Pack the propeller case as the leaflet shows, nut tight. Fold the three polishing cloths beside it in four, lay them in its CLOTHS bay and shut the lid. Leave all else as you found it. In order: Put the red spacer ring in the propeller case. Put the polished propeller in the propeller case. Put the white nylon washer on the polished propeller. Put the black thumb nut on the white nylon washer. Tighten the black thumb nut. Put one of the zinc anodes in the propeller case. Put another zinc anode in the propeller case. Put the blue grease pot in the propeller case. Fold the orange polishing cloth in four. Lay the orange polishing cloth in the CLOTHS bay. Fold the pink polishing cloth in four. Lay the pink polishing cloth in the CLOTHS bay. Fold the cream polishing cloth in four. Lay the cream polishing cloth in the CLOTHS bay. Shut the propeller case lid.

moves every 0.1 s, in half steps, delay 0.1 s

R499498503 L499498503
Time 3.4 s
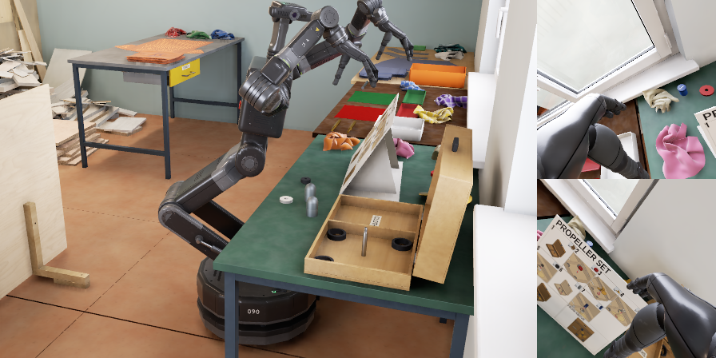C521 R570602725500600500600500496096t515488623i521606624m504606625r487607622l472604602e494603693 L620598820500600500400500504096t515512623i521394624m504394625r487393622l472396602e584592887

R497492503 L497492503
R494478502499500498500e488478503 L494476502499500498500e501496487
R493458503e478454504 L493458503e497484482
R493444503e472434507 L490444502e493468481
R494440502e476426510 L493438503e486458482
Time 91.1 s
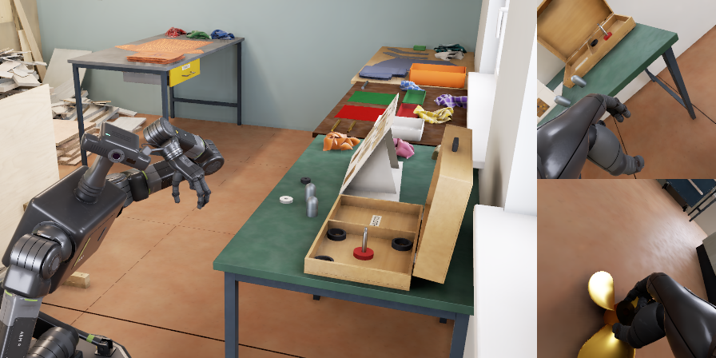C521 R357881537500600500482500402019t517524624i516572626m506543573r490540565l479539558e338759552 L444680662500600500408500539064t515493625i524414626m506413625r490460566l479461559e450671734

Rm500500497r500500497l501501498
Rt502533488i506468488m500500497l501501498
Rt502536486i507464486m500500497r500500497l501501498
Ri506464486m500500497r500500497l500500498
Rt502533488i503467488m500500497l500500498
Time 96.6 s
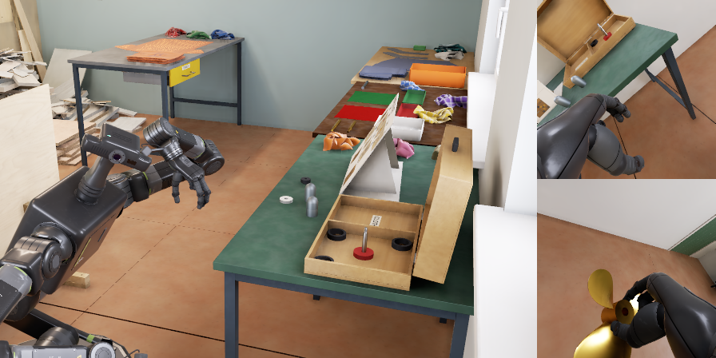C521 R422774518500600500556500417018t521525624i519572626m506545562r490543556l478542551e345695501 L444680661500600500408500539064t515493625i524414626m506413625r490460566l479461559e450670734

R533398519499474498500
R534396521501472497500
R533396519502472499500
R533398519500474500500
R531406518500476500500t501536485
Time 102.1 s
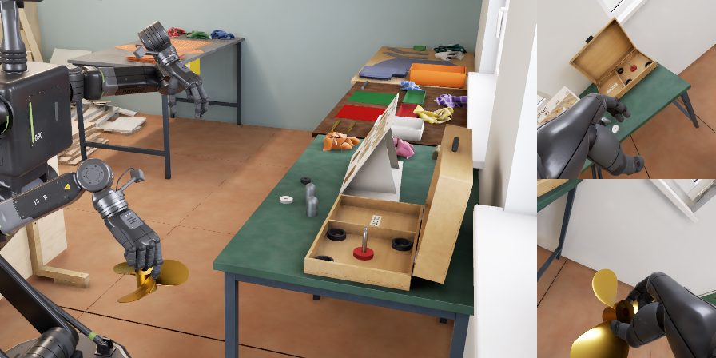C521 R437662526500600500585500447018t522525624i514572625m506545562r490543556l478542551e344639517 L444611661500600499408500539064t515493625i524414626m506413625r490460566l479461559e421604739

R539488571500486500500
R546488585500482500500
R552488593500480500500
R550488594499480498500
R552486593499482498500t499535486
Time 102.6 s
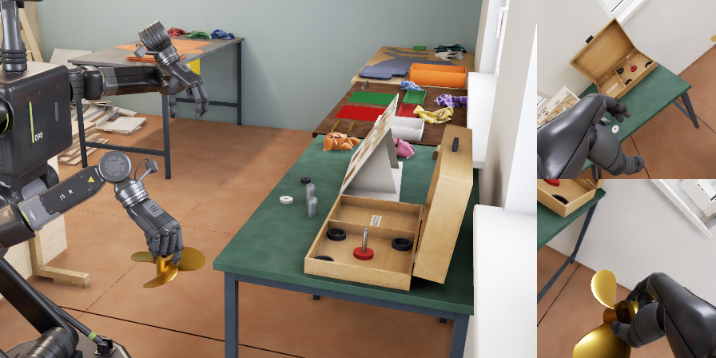C521 R447662542499600500591501458018t520525624i514572625m506545562r490543556l478542551e357642524 L444611661500600499408500539064t515493625i524414626m506413625r490460566l479461559e421604739

R552488593499480498500
R555490590499480498500
R556494588500480500500
R562494585500482500500t499535486i507464486
R564496585499480498500
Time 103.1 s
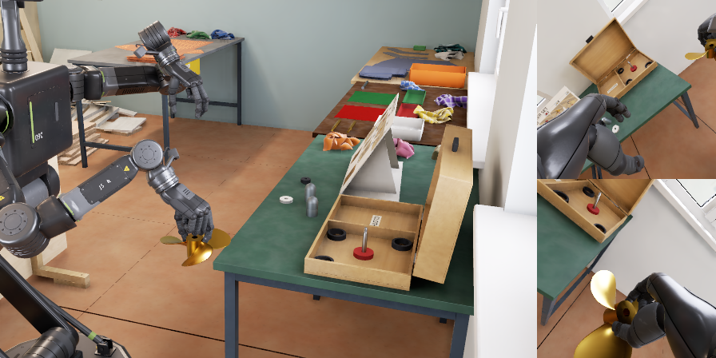C521 R461661565499600500596501474018t518525624i514572625m506545562r490543556l478542551e374644536 L444611662500600499408500539064t515493625i524414626m506413625r490460566l479461559e421604739

R565496582499480498500
R564498580501480497500
R565496582501482497500
R562498581500482500500
R564498580499480498500
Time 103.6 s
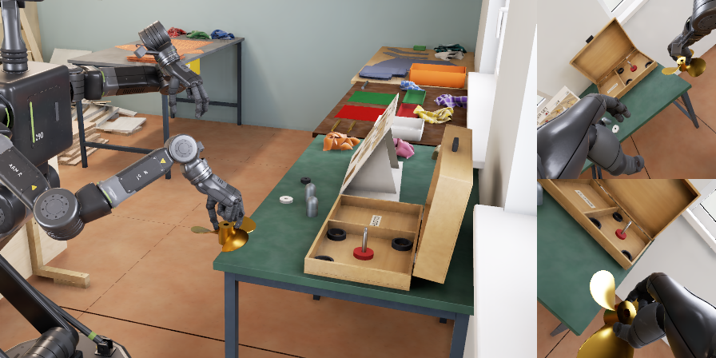C521 R478663585499600500600501490018t516525624i514572625m506545562r490543556l478542551e389641552 L444611662500600499408500539064t515493625i524414626m506413625r490460566l479461559e421604739

R563502578501480497500
R557516572501484497500
R547532563501486497500
R532552548499490498500
R521558531501494497500
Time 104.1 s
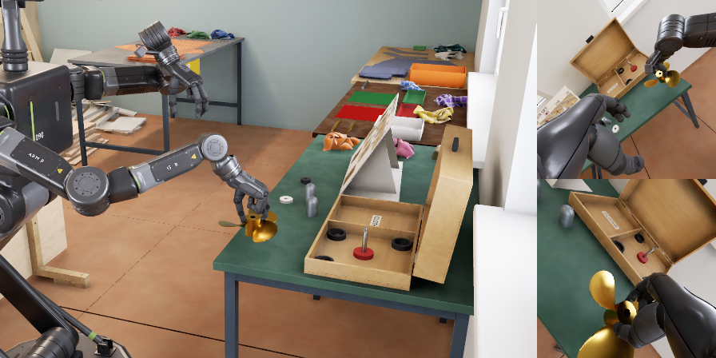C521 R492666603499600499600501504018t516525624i514572625m506545562r490543556l478542551e399635570 L444611662500600499408500539064t515493625i524414626m506413625r490460566l479461559e421604739

R510554515502496499500
R504538505
R498518501
Rt501535485i507464485
R497494499
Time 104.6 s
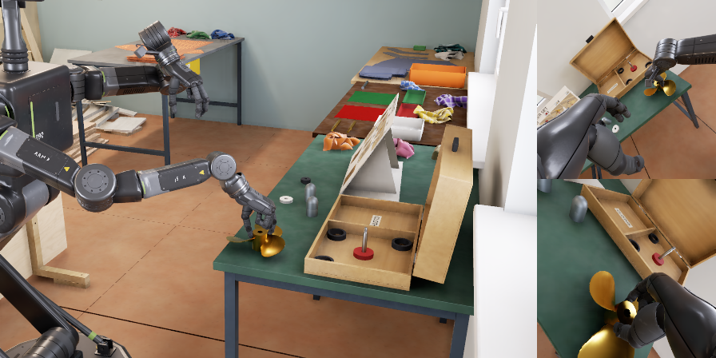C521 R497680609499600500600501509018t516525624i514572625m506545562r490543556l478542551e400636577 L444611662500600499408500539064t515493625i524414626m506413625r490460566l479461559e421604739

hold
hold
hold
R497494499499500498500
R497496497
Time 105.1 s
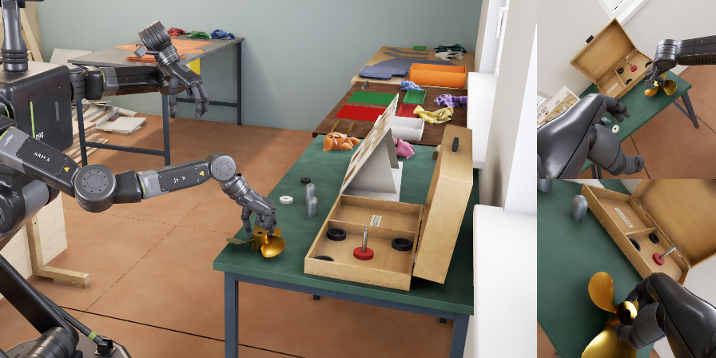C521 R497680609499600500600501509019t513525624i514572625m506545562r490543556l478542551e400637577 L444611662500600499408500539064t515493625i524414626m506413625r490460566l479461559e421604739

R497498497
R497498497
R497500497
R497502497
R497494499
hold
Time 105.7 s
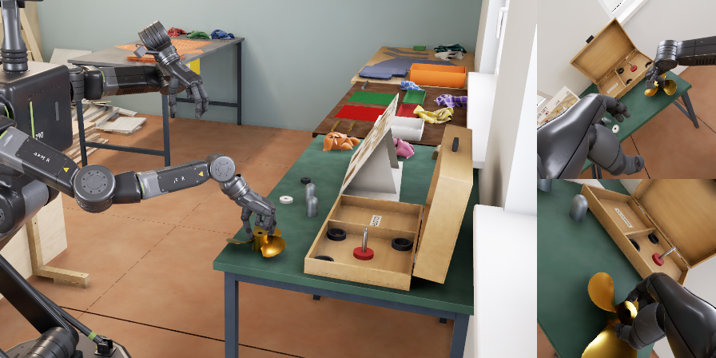C521 R497681609500600499600500509018t513525624i514572625m506545562r490543556l478542551e400637577 L444611662500600499408500539064t515493625i524414626m506413625r490460566l479461559e421604739

Rt504536486
hold
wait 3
Li499499500m500502500
Lt500505500i498494500m499514496
Lt500512500i495487500m499531480
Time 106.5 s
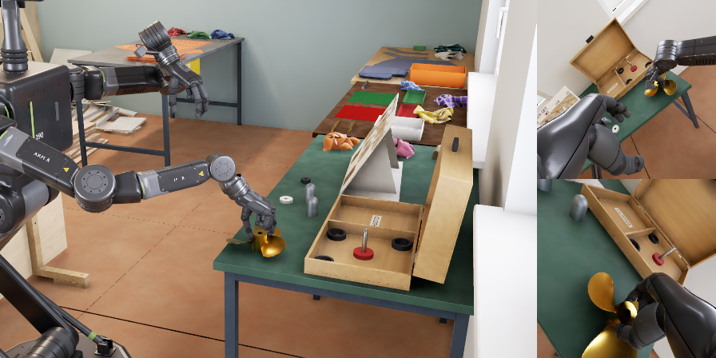C521 R497680609500600499600500509019t513525624i514571625m506545562r490543556l478542551e400637577 L444611662500600499408500539064t515493625i523413626m506414625r490460566l479461559e421604739

Rt505536486i506465486 Lt500517499i494484499m500540458
Lt500515499i493487498m501528456
Lm501512470
R497494499 Li498498499
Rt507536486 Lm500500496
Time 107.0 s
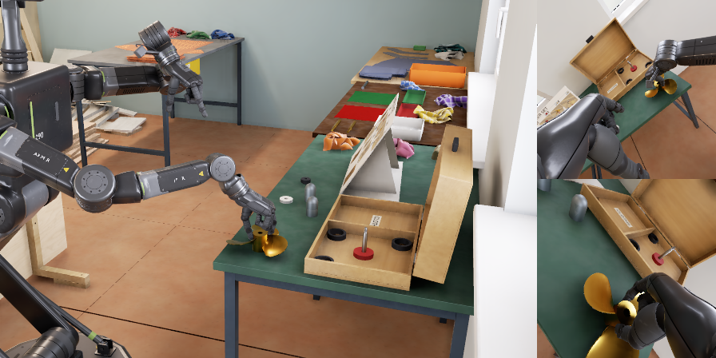C521 R497680609500600499600500509018t513525624i519572626m506545562r490543556l478542551e400637577 L444611662500600499408500539070t515511623i516395624m506456578r490460566l479461559e421604739

hold
R497492499 Lm500500499
R496484500t508536486
R496474500
R497466499
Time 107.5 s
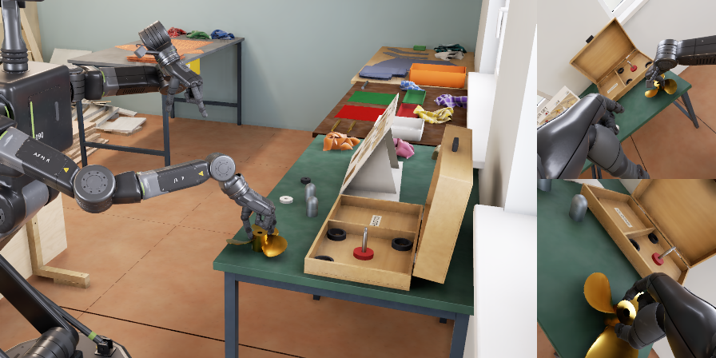C521 R497680609500600499600500509018t514525624i519572626m506545562r490543556l478542551e400637576 L444611662500600499408500539070t515512623i515396624m506456574r490460566l479461559e421604739

R499464498
R497476499t507536485
hold
hold
hold
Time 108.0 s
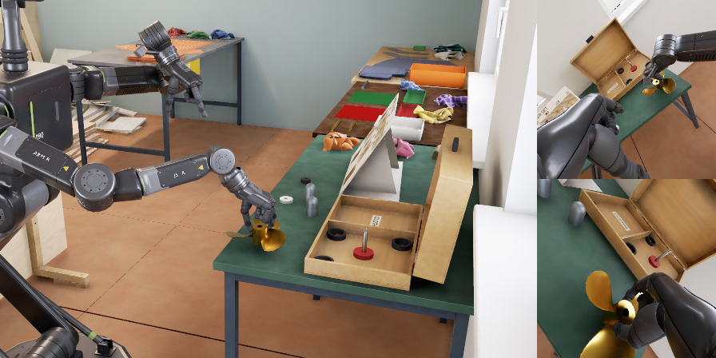C521 R497676609500600499600500509019t517525624i519572626m506545562r490543556l478542551e400636576 L444611662500600499408500539070t515512623i515396624m506456574r490460566l479461559e421604739

hold
hold
R496488500
hold
hold
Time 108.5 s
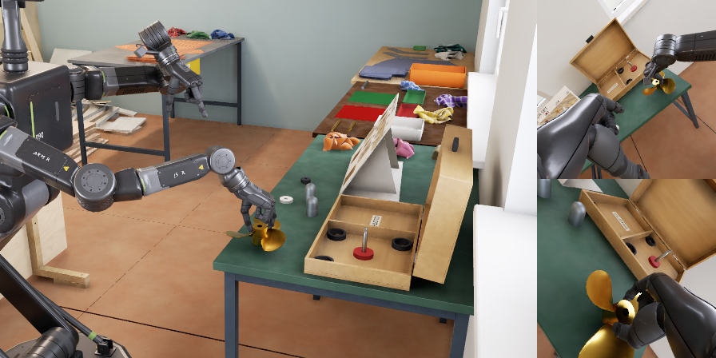C521 R497675609500600499600500509019t518525624i519572626m506545562r490543556l478542551e400636576 L444611662500600499408500539071t515512623i515396624m506456574r490460566l479461559e421604739

hold
hold
Rt506537485
R495492498
R493490498 B502501500
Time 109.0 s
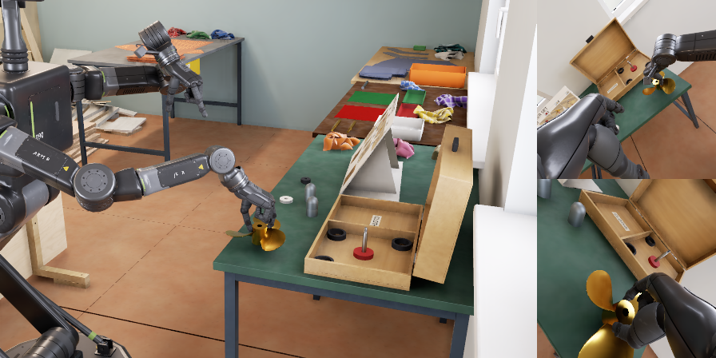C521 R497675609500600499600500509019t519525624i519572626m506545562r490543556l478542551e400636576 L444611662500600499408500539071t515512623i515396624m506456574r490460566l479461559e421604739

R491492499
R491492499 B503501499
R489494500 B504502499
R488492498502500499500 B505502498
R487494499 B505503499
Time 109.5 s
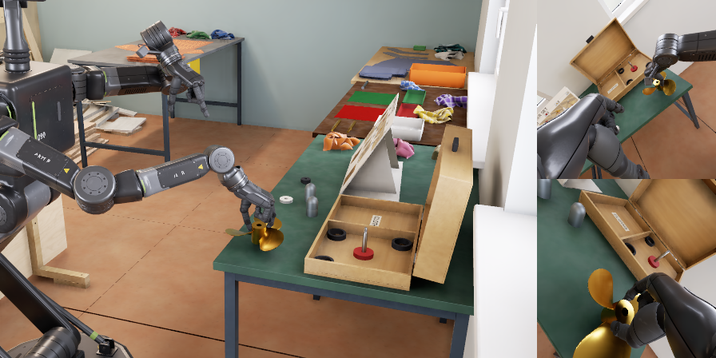C521 R496675609500600499600500509019t521525624i519572626m506545562r490543556l478542551e400637574 L446611662500600499408500539071t515512623i515396624m506456574r490460566l479461559e422604739

R485492500t502536485 B506503499
R483490500 B507503498
R483492500500498500500 B507503498
R481494497 B508504498
R478492498 B508504498
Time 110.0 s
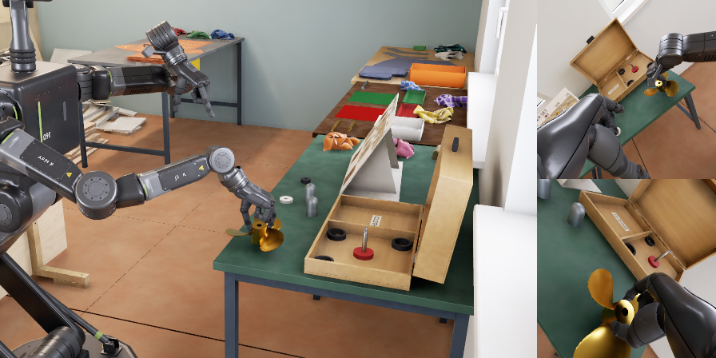C521 R496675609500600500600500509019t521525624i519572626m506545562r490543556l478542551e402639572 L450611662500600499408500540071t515512623i515396624m506456574r490460566l479461559e426604740

R478492500 B509504497
R477494501 B510504497
R476492499500498500500 B511505497
R474492500 B511505498
R472492500 B511506497
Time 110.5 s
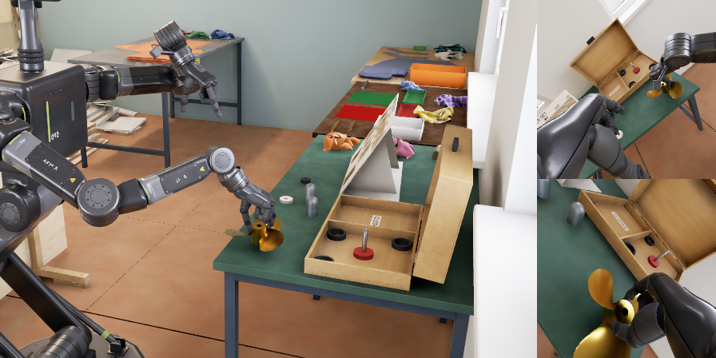C521 R496675608500600500600500509019t521525624i519572626m506545562r490543556l478542551e403643570 L455611662500600499409500541071t515512623i515396624m506456574r490460566l479461559e432604740

R472494500 B512506497
R471492498500498500500t501536485 B513506497
R470492501 B513506497
R470494499 B513506496
R468492500 B514506496
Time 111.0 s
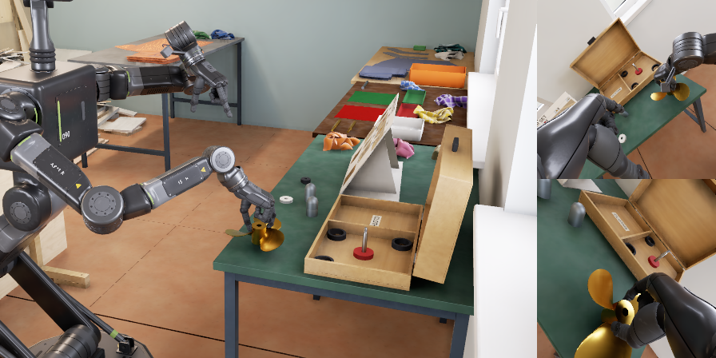C521 R496675609500600500600500509019t520525624i519572626m506545562r490543556l478542551e406646567 L462611662500600499409500542071t515512623i515396624m506456574r490460566l479461559e440604740

R468492500500498500500 B515506497
R468494500 B515507497
R465494499 B515507496
R466494501502498499500 B515507496
R464492501 B515507496
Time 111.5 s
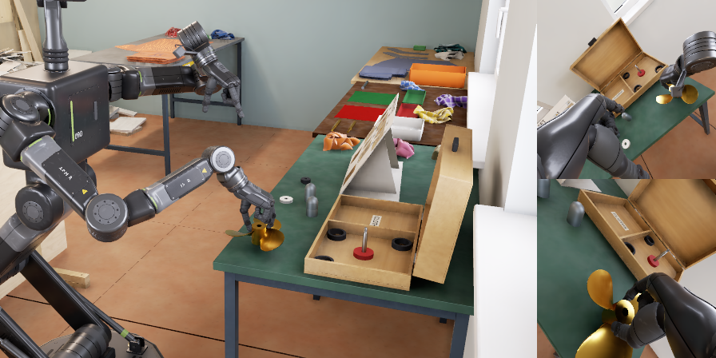C521 R496675608500600499600500508018t520525624i519572626m506545562r490543556l478542551e409650564 L471611662500600499410500543071t515512623i515396624m506456574r490460566l479461559e450604741

R463492499500498500500 B516508496
R463492499501498502500e484506482 B516508496
R465494499501498502500e484504481 B517507496
R464494501500498500500e483506483 B516507496
R461494500500498500500e481508486 B517508495
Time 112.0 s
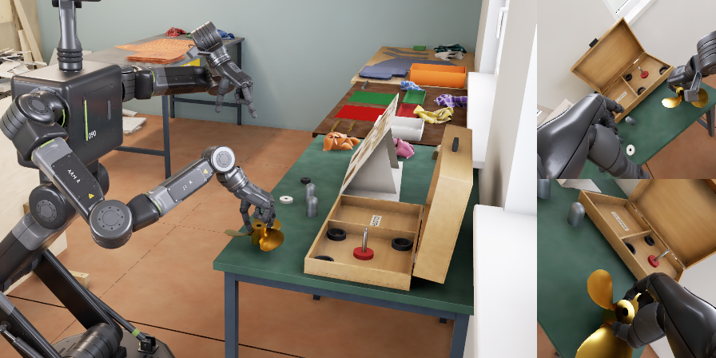C521 R496675608500600500600500509018t519525624i519572626m506545562r490543556l478542551e412652561 L480611662500600499410500544071t515512623i515396624m506456574r490460566l479461559e460604741

R461492500500498500500e481510486 B517508495
R464492501e483508485 B517508496
R464494501500498500500 B516507496
R464492501 B516507496
R461492500500498500500 B517508496
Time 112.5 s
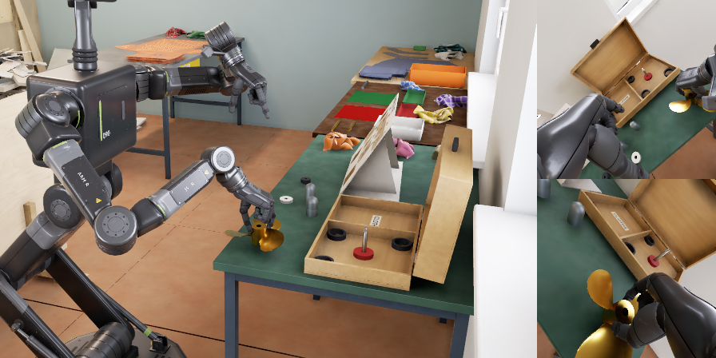C521 R496675608501600500600500509018t519525624i519572626m506545562r490543556l478542551e415655558 L490611662500600499411500546071t515512623i515396624m506456574r490460566l479461559e471604741

R463494499 B517508496
R464494501 B516508495
R463494499501498502500 B516507496
R463492499 B516507496
R466492501500498500500 B516507496
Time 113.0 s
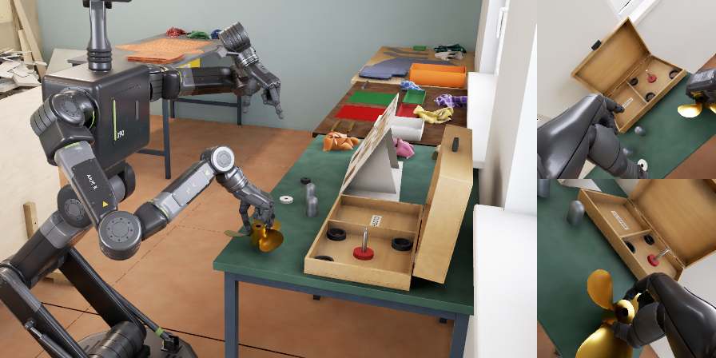C521 R496675608500600500600500508018t519525624i519572626m506545562r490543556l478542551e417657556 L499611662500600499412500547071t515512623i515396624m506456574r490460566l479461559e481604741

R466494501500498500500 B515507496
R464494501 B515507496
R466492501 B515507496
R468494500500498500500 B515507496
R468494502 B514507497
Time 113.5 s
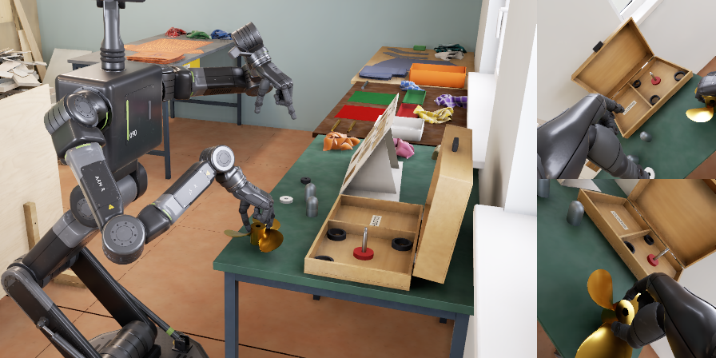C521 R496675608500600500600500508018t519525624i519572626m506545562r490543556l478542551e420659554 L507611661500600499412500548071t515512623i515396624m506456574r490460566l479461559e491604740

R470494501 B514506497
R470492501500498500500 B513506497
R470492499 B513506496
R472494500 B512506496
R475494501 B512505497
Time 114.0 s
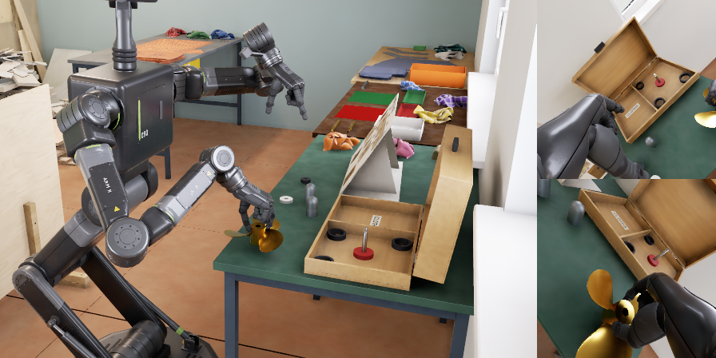C521 R496675608500600500600500508018t519525624i519572626m506545562r490543556l478542551e422660553 L515611660500600499413500549071t515512623i515396624m506456574r490460566l479461559e500604740

R475494501500498500500 B511505498
R474492500 B511505497
R475492501 B510505497
R478494500 B510505497
R481494501 B509504498
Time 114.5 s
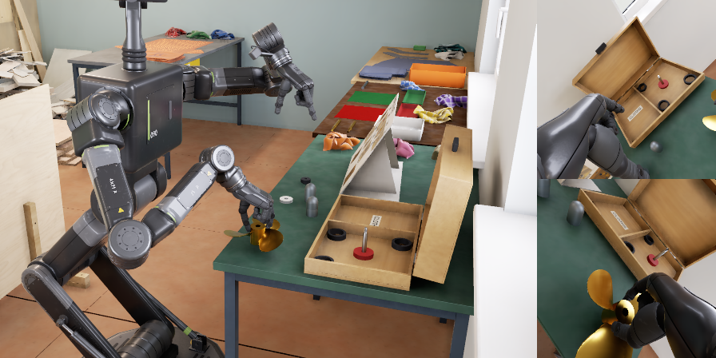C521 R496675608500600500600500508018t519525624i519572626m506545562r490543556l478542551e424660552 L522611660500600499414500550071t515512623i515396624m506456574r490460566l479461559e508604740

R481494501 B508504498
R481494501500498500500 B507503498
R481494501 B507503498
R483492500 B507503499
R487492499 B506503499
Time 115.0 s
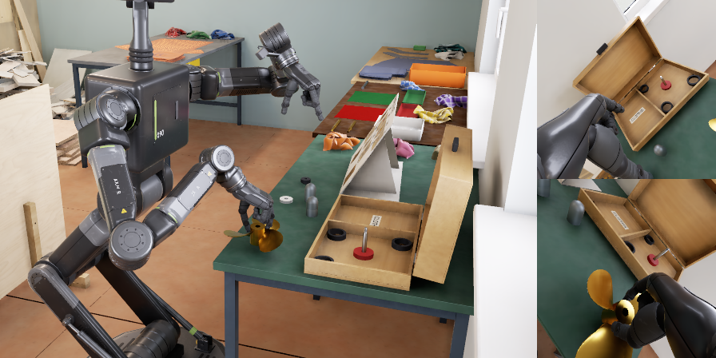C521 R495675607500600499600500508018t519525624i519572626m506545562r490543556l478542551e425661551 L526611659500600499414500551071t515512623i515396624m506456574r490460566l479461559e513604739

R489494500 B505502499
R490494502 B504502499
R489494500 B503502499
B502501499
R494494500 B502501499
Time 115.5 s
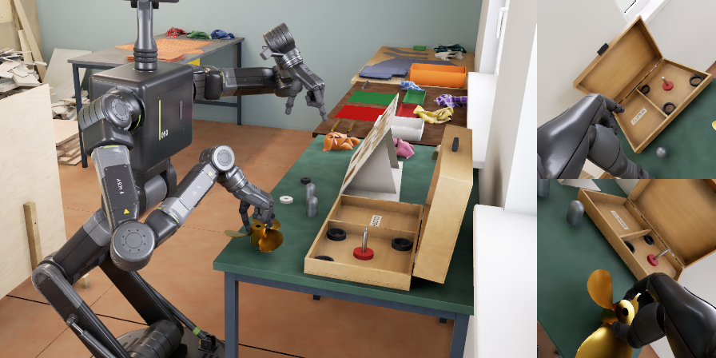C521 R495675607500600499600500508018t519525624i519572626m506545562r490543556l478542551e426661551 L529611659500600499414500551071t515512623i515396624m506456574r490460566l479461559e516604739

hold
hold
hold
hold
hold
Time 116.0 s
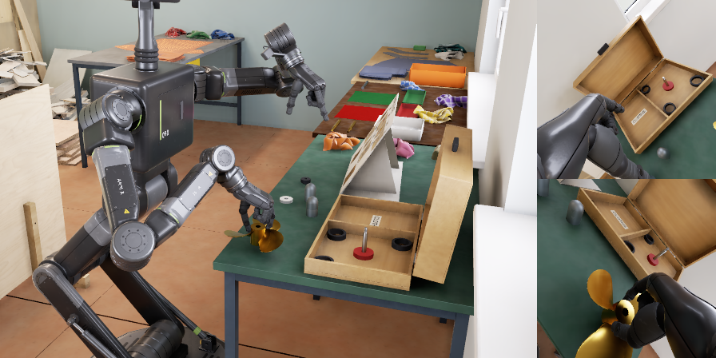C521 R496675607500600499600500508018t519525624i519572626m506545562r490543556l478542551e426661551 L529611659500600499414500551071t515512623i515396624m506456574r490460566l479461559e517604739

hold
hold
hold
hold
hold
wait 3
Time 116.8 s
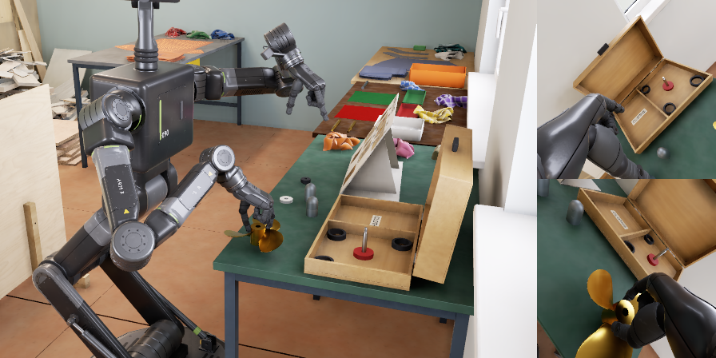C521 R496675607500600499600500508018t519525624i519572626m506545562r490543556l478542551e426661551 L529611659500600499414500551071t515512623i515396624m506456574r490460566l479461559e517604739

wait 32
R498492501 Lt500498501i500501500
R501484502500492500500 L498500501495504498500t500488502i500506501
R506472504500484500500 L496500500488508496500t500483502i500511501
R511458506500474500500 L496502500480512493500i500509500
R514450509502466499500 L496504500475514491500t500490500
R517444510502462499500 L496508500473516491500t500498499i500507499
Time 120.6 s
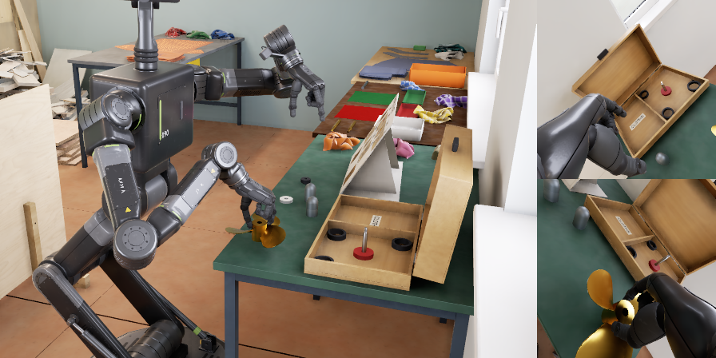C521 R497672608500600499598501518018t519525624i519572626m506545562r490543556l478542551e428659549 L529612658502600492417506555050t515497625i515408626m506456574r490460566l479461559e515606743

R517446510500462500500 L496508500473516491500t500496499i500503499
R515446511502464499500 L496506500475516491500i500504500
R514446509502466499500 L496506500474516489500t500496500i500502500
R514448507505468496500 L495506498472518489500t500492500i500508500m500500498r500500499l500500499
R514450507509470494500 L495506498472518489500t500497500i500503500m500501500r500500501l501500500
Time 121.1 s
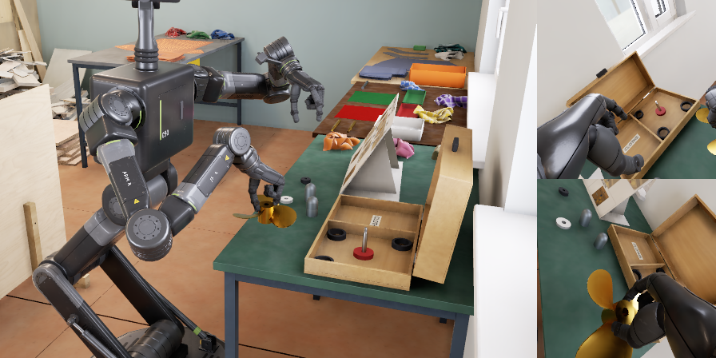C521 R501661611500600500589500545018t519525624i519572626m506545562r490543556l478542551e437651547 L529613658507596472425524562041t515492624i515414625m506456574r490460566l479461559e506614756

R511458506517478493500t504536486i502464485 L495506498473516491500t500501500i499500500m500500501l500500501
R510460505522484489500 L497508497473516491500m500500501r500500501
R510468503527490487500 L497508497473516491500i500498500
R510468503531492486500t502536486i506466487 L497508497473516491500
R508472503533494487500t499536486 L495506498473518491500
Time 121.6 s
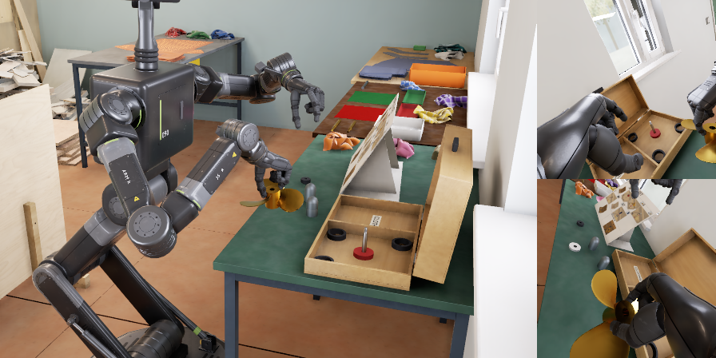C521 R505650613507599514577486562018t522525624i514571625m506545562r490543556l478542551e437650546 L529616656509584447439547564038t515490624i515416625m506457574r490460566l478461560e494618768

R510472503535496486500 L497508497472518489500
R509472501535496486500 L497508497472516489500
R509472501535496484500 L497508497473516491500
R508472503535496484500t498536485i506466486 L498508494473516491500
R509474505535496486500 L500508494473516491500
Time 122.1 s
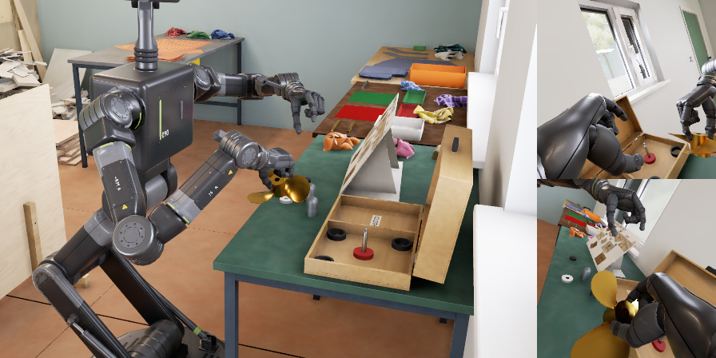C521 R508644615517589543571459557018t521525625i514571625m506545562r490543556l478542551e430656547 L528617655505569428453565559039t515490624i515416625m506457574r490460566l478461560e485618774

R510474505535496486500 L500508494472516489500
R512476502535496484500 L500508496472516489500
R510474503535496484500t506536486i500465485 L499510496472516489500
R508474503535496486500 L499508496474518489500e477616436
R509476505533496487500t511536486 L498508494475518491500
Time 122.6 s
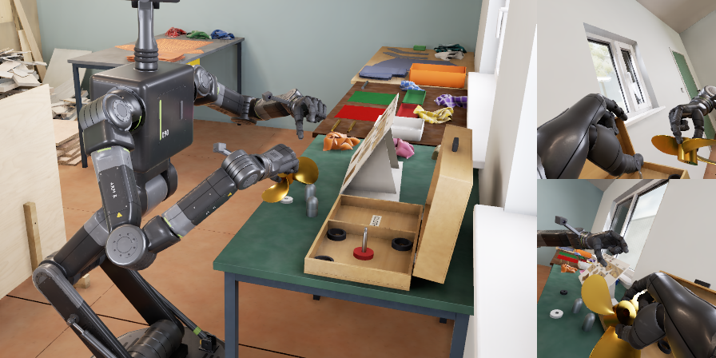C521 R512638617525570567562435544018t512525624i521571626m506545562r490543556l478542551e425664554 L528619653499549413466581547039t515490624i515416625m506457574r490460566l478461560e481641767

R510476505533496485500 L498508494475516491500
R510476505535496484500 L498510494472516489500
R510476505537496485500 L500510494472516489500
R510478505535496486500t504538485i503467486 L500510494473518491500
R509478507535496484500 L500508494475518491500
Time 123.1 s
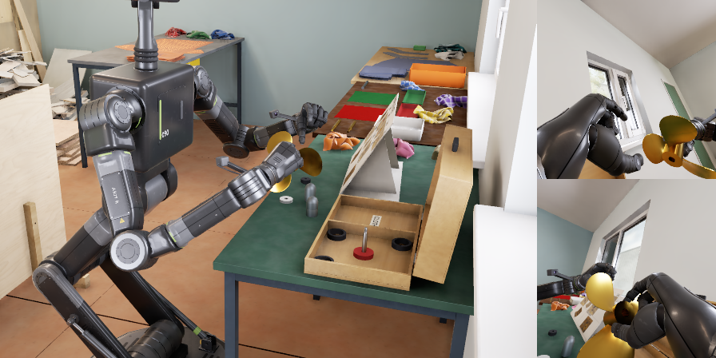C521 R515632619529543585552418524019t519523625i517570625m506545562r490543556l478542551e424671566 L528621652490529405479593530039t515490624i515416625m506457574r490460566l478461560e476663748

R510476509535496484500e510520552 L500508494475518491500
R510478509535496486500e512512541 L499508492475516491500
R509478507532496488500e512508530 L499508492475516491500
R509480505530496488500t501538485i506468487e511506528 L498506494477514492500e504518440
R507482506523496489500e511502522 L498504494483510494500
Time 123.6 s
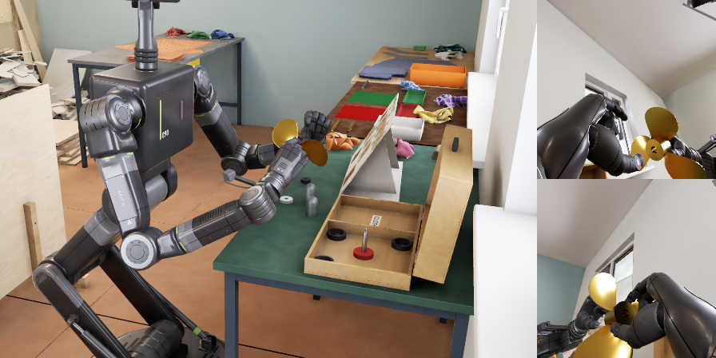C521 R518627621530514594541409500019t520523625i514570625m506545562r490543556l478542551e427676578 L528623650477508403490599511039t515490624i515416625m506457574r490460566l478461560e476671732

R504486505516498492500e509502518 L499502496490508495500e501510459
R499490503509498496500e504502509 L497500499494504496500
hold
R497494499502500499500
hold
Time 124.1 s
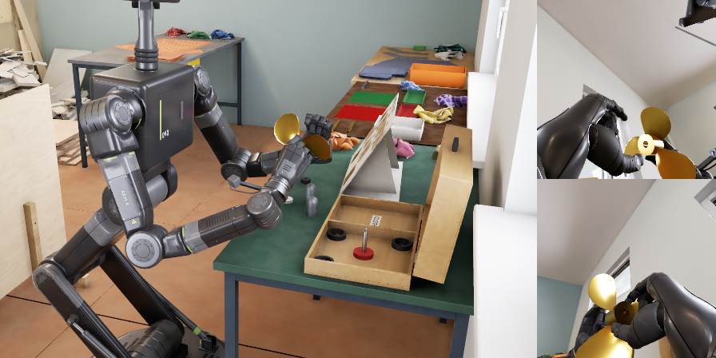C521 R520624622529500596536407490019t519523625i514570625m506545562r490543556l478542551e429676581 L528624650472500404494600502039t515490624i515416625m506457574r490460566l478461560e477674723

Rt501538485 L497498499
hold
hold
hold
L495498498
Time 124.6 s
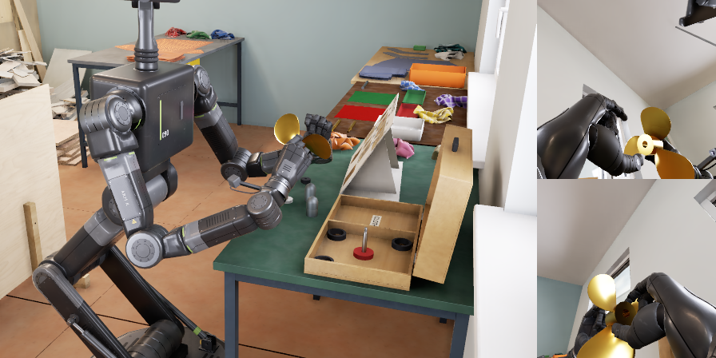C521 R520624622529500596536407489019t518523625i514570625m506545562r490543556l478542551e429676581 L528624650472500404494600502039t515490624i515416625m506457574r490460566l478461560e477673723

hold
L497498499
Rt501538485
hold
L496498500501502502500
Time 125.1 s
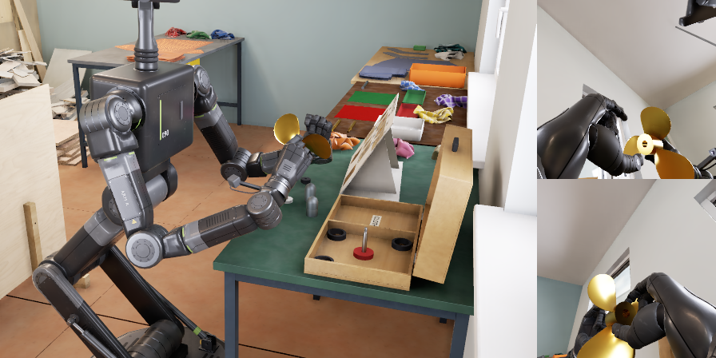C521 R520624622529500596536407489019t517523625i514570625m506545562r490543556l478542551e429676581 L528624649472500404494600502039t515490624i515416625m506457574r490460566l478461560e477674723

L497498499503502507500
L497498497505500513500
L497496497507500517500
L494496496507500519500
L496498495508500520500
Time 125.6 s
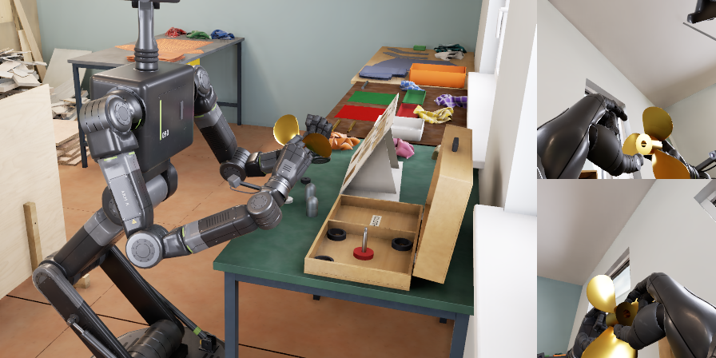C521 R520624622529500596536407489019t514523625i514570625m506545562r490543556l478542551e429676581 L528624649471500404486599505039t515490624i515416625m506457574r490460566l478461560e476674725

L496498495507500523500
L499498496507502523500
L497498497506502521500
L496498495508500520500
L496496495508500520500
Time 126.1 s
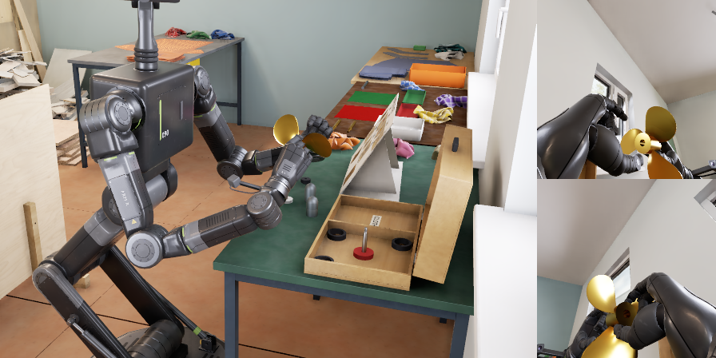C521 R520624622529500596536407489019t514523625i514570625m506545562r490543556l478542551e429676581 L528624648470501405468594511039t515490624i515416625m506457574r490460566l478461560e473674729

L498496494508500520500
L499498496508500520500e498490529
L499500496506500521500
L496498495506500521500
L496498495509500522500
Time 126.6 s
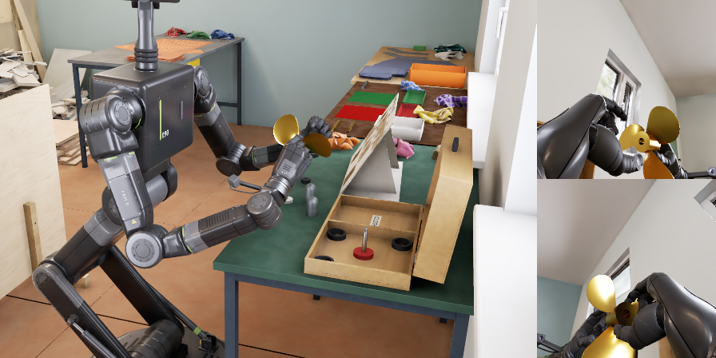C521 R520624622529500596536407489019t514523625i514570625m506545562r490543556l478542551e429676581 L528624647469502405451585517039t515490624i515416625m506457574r490460566l478461560e472672735

L496496495508502520500
L496498495506502521500
L498498494506500521500
L498498494509500522500
L497498497508500520500
